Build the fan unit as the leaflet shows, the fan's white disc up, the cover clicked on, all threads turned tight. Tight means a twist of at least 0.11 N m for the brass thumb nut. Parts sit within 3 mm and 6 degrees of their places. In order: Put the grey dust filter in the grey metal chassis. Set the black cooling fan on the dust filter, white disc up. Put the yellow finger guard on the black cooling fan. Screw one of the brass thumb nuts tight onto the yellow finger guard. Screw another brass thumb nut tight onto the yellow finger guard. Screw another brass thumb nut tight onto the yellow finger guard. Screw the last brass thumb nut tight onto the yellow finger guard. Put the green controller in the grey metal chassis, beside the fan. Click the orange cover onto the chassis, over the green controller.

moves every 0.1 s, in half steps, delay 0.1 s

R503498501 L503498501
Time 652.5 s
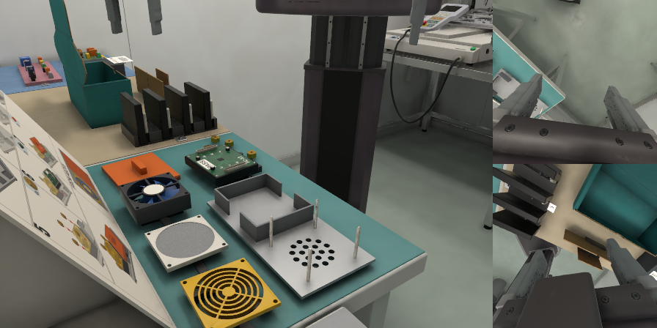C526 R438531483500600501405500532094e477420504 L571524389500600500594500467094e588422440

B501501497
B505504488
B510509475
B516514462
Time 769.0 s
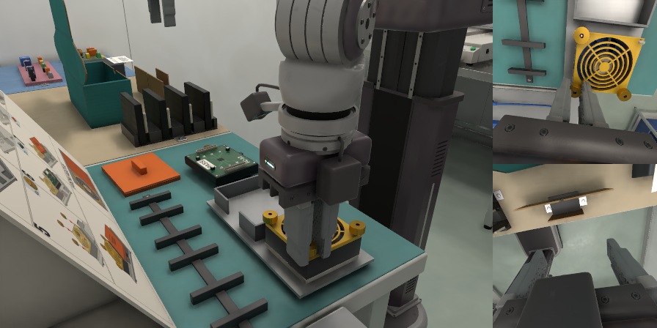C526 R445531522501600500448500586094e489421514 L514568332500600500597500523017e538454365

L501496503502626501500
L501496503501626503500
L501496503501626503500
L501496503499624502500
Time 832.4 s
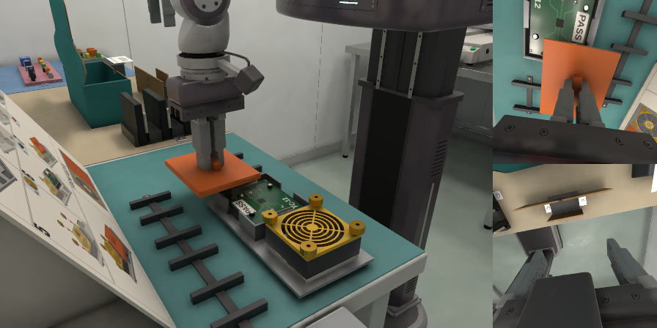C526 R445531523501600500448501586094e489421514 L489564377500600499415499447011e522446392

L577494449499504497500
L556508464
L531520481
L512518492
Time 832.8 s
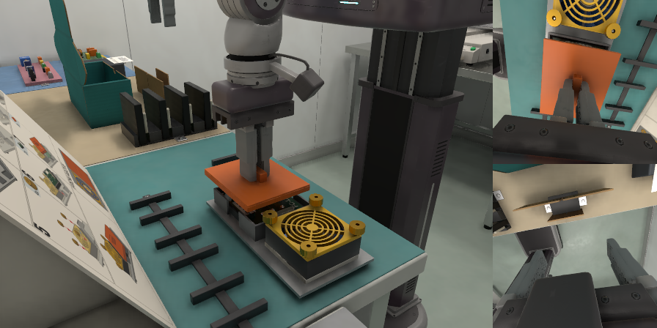C526 R445531523501600500448500586094e489421514 L502565368501600499414500448011e527446386

hold
hold
hold
L502500501501500503500
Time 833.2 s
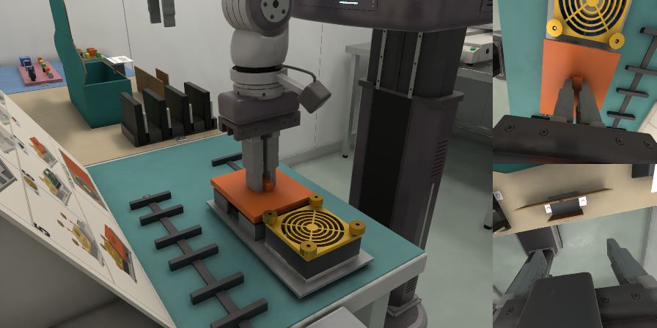C526 R445531523501600500448500586094e489421514 L503567367501600498414500449011e527446386

L502502501
L503506499
L503508499
L502510501
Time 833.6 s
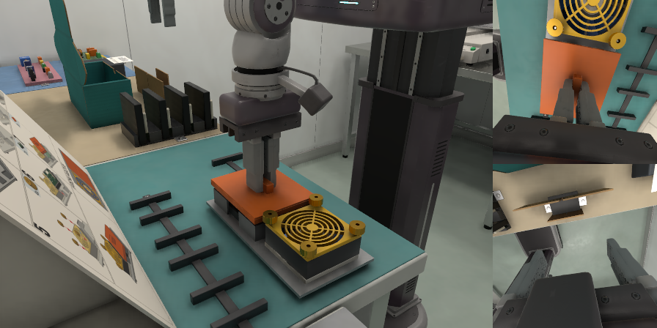C526 R445531523501600500448500586094e489421514 L503568367500600499414500449011e527447385

L502510501
L504508502
hold
hold
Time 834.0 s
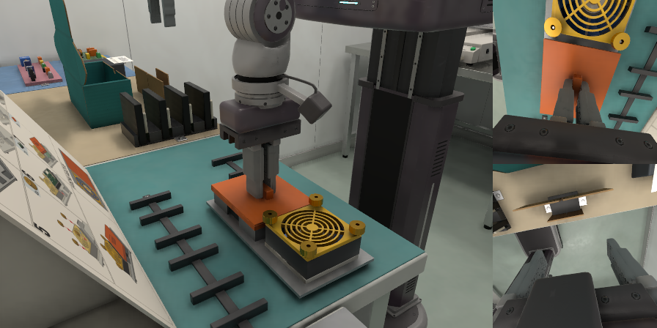C526 R445531523501600500448500586094e489421514 L503570367500600499414499449011e527449385

L503498499
hold
L503504499
L503510499
L503516499
L503522499
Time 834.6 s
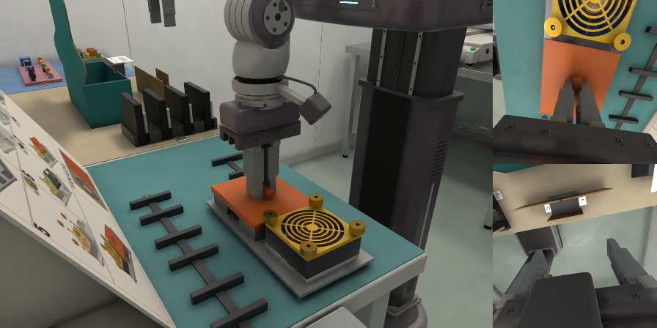C526 R445531523501600500448500586094e489421514 L503570367500600498414499449011e526449385

L503524499
hold
hold
L503514499
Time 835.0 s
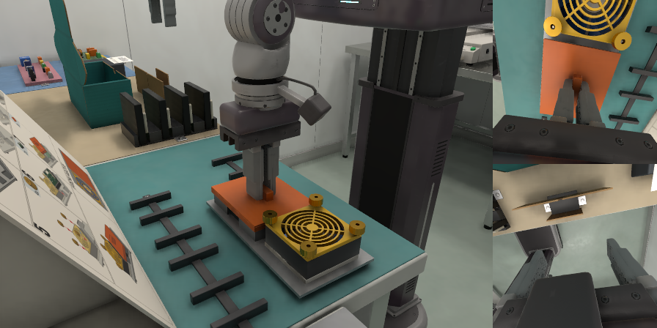C526 R445531523501600500448500586094e489421513 L503570367500600498414499449011e526450385

L503506499
L503500499
L503494499
L503492499
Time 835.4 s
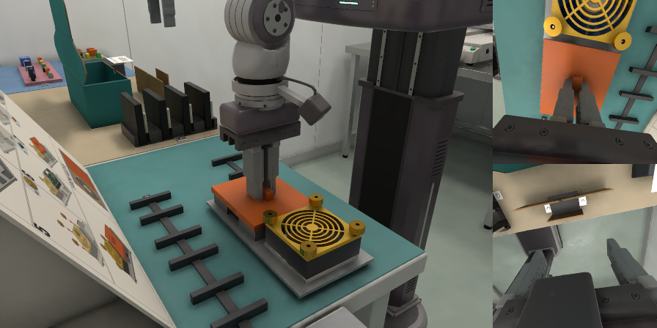C526 R445531523501600500448500586094e489422514 L503570367500600498414499449011e527449385

hold
hold
hold
L503496499
L503498499500500500524
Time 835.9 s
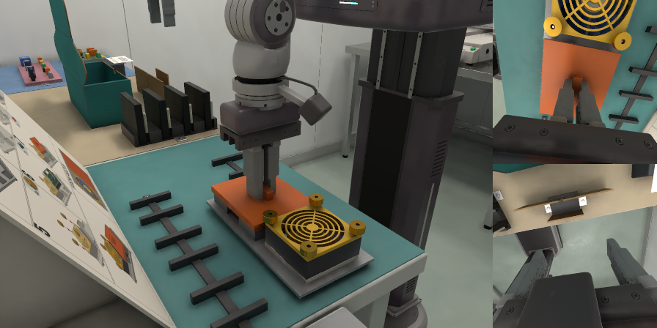C526 R445531523501600500448500586094e489421514 L503570367500600499414499449011e527449385

hold
hold
hold
L502496501
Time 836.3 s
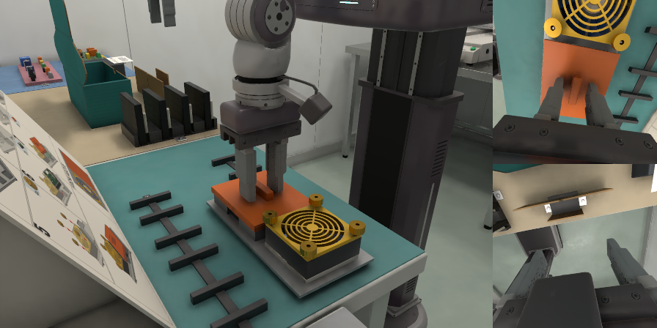C526 R445531523501600500448500586094e489421514 L503570367500600499414499449035e527449385

L502478501
L502456501
L504436500
L508422497
